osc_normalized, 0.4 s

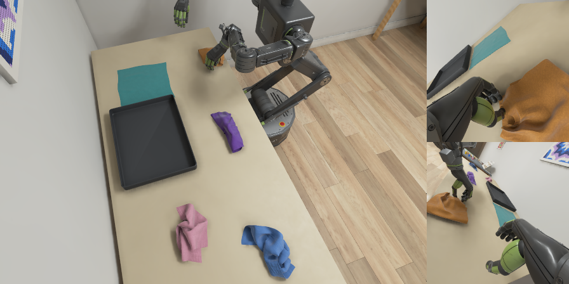R 483 -312 890, 12 24 -96, 49 83 26, 61, tips 15 9 125, 21 85 125, 4 85 125, -13 85 122, -27 87 109. L 406 -17 794, 2 -1 -100, -99 -11 -2, 19, tips 15 -32 123, 21 -65 125, 4 -67 125, -12 -65 122, -28 -67 109. Base. Camera 789 1081 1835, -17 -49 -85, -95 33 0

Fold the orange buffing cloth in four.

[0.002, 0.000, -0.001, 0.000, 0.000, 0.000, -0.27, 0.000, 0.000, 0.000, 0.000, 0.000, 0.000, 0.000, 0.000, 0.000, 0.000, 0.000, 0.000, 0.000, 0.000, 0.000, 0.000, 0.000, 0.000, 0.000, 0.000, 0.000, 1.00, 0.003, -0.044, -0.012, -0.001, 0.035, -0.004, 0.000, 0.032, -0.006, 0.000, 0.025, 0.000, -0.001, 0.028, 0.000, 0.000, 0.000, 0.000]
